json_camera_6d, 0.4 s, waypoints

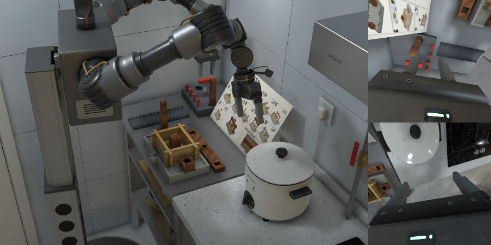R 219 -20 1635, 17 94 30, 43 21 -88, 110. L 100 -228 2240, -3 79 61, -93 19 -31, 46. Base. Camera 1316, 0 -83 -56
{"right": {"position": [0.219, -0.020, 1.635], "rotation": [0.889, -0.277, 0.366, 0.427, 0.206, -0.881], "gripper": 0.110}, "left": {"position": [0.100, -0.228, 2.240], "rotation": [0.360, 0.576, -0.734, -0.932, 0.193, -0.305], "gripper": 0.046}, "base": [0.000, 0.000, 0.000]}

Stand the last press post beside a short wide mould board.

{"right": {"position": [0.220, -0.019, 1.634], "rotation": [0.889, -0.277, 0.366, 0.427, 0.207, -0.881], "gripper": 0.110}, "left": {"position": [0.137, -0.231, 2.284], "rotation": [0.357, 0.530, -0.769, -0.934, 0.197, -0.298], "gripper": 0.046}, "base": [0.000, 0.000, 0.000]}
